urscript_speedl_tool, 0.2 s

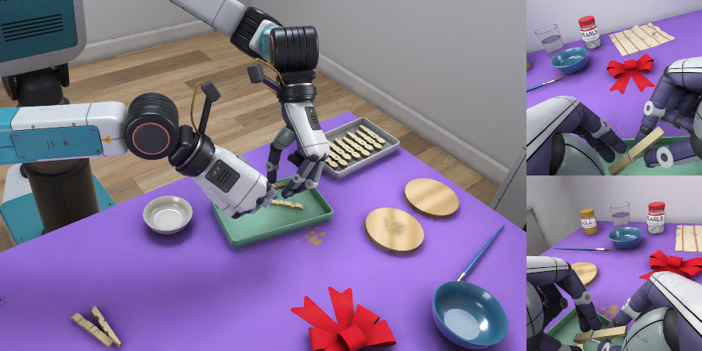R 49 521 563, 43 72 55, 71 11 -70, 0, tips 16 40 122, 16 61 122, 7 33 70, -8 29 64, -17 31 56. L 76 528 591, -36 91 -22, -72 -13 68, 23, tips 15 -29 122, 24 -67 123, 6 -67 123, -9 -31 78, -19 -32 70. Camera 1357, 6 66 75, 100 -9 0

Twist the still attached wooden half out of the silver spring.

speedl(in_tool([0.000, 0.000, 0.000, 0.00, 0.00, 0.00]), a=5) # right
rq_move(255) # right
set_thumb([0.000, 0.000, 0.000]) # right
set_index([0.000, 0.000, 0.000]) # right
set_middle([0.000, 0.000, 0.000]) # right
set_ring([0.000, 0.000, 0.000]) # right
set_little([0.000, 0.000, 0.000]) # right
speedl(in_tool([0.000, 0.000, 0.000, 0.00, 0.00, 0.00]), a=5) # left
rq_move(210) # left
set_thumb([0.001, -0.021, 0.000]) # left
set_index([0.000, 0.022, -0.002]) # left
set_middle([-0.004, 0.015, 0.000]) # left
set_ring([0.000, 0.000, 0.000]) # left
set_little([0.000, 0.000, 0.000]) # left
